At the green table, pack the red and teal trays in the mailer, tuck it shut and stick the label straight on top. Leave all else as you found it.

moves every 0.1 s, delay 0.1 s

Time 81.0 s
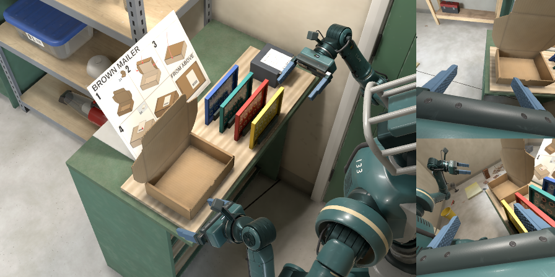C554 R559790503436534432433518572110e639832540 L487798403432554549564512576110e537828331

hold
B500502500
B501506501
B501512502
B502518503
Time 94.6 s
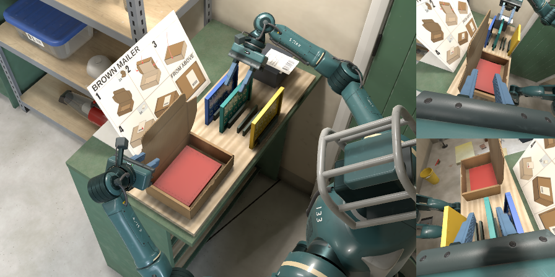C554 R516805519457566438417500556042e602796519 L458785439537557573589500455032e477804357

R509502519
R504501509
hold
hold
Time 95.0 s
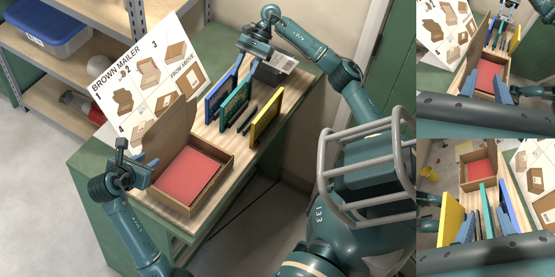C554 R521805529457565438417500556042e601794519 L458785439537557573589500455032e477804357

hold
R499506498
R499513497500500500494
R499521496
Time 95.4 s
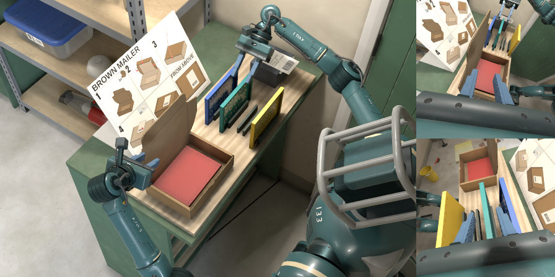C554 R521807528457566438417500556042e601795519 L458785439537557573589500455032e477804357

R499525496
R499523496
R499516497500501500464
R499508498
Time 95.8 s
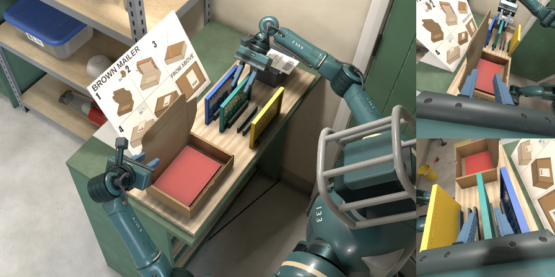C554 R520816526457566438418500557032e604800519 L458785439537557573589500455032e477804357

R500502499500500500500
hold
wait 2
R500499500
R500495500
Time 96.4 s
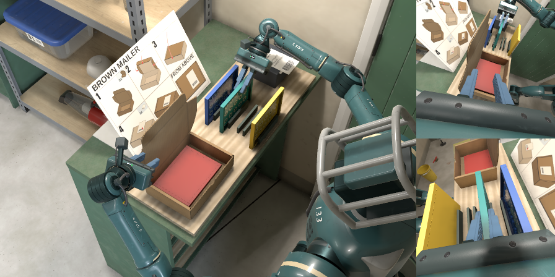C554 R520818526457566438418500557013e605801519 L458785439537557573589500455032e477804357

R499488499
R497478496
R494469491
R488464483e491483499
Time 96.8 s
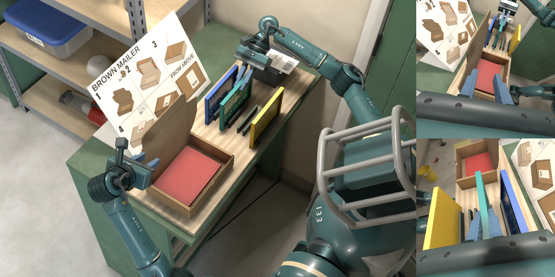C554 R520813525457566438418500557013e604799519 L458785439537557573589500455032e477804357

R482464475
R478469467500500501500
R474476460501500502500
R471486454502500503500
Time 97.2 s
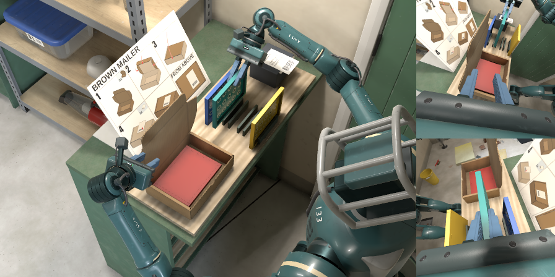C554 R513798515457566438418500557013e599793518 L458785439537557573589500455032e477804357

R469494450502499505500
R469501449504499508500
R470504450506500510500
R471507450508500512500
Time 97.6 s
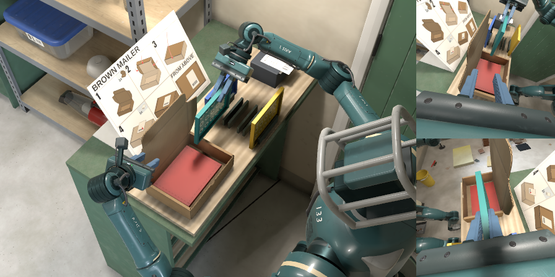C554 R500795495453565441418491556013e593793517 L458785439537557573589500455032e477804357

R471509451510500514500
R472510453510500515500
R475508457509500514500
R482507468507500511500
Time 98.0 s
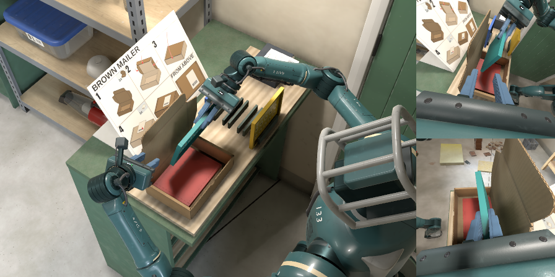C554 R486799471439562451423465553013e586797514 L458785439537557573589500455032e477804357

R488505479504500508500
R494502491502500504500
R498500498
hold
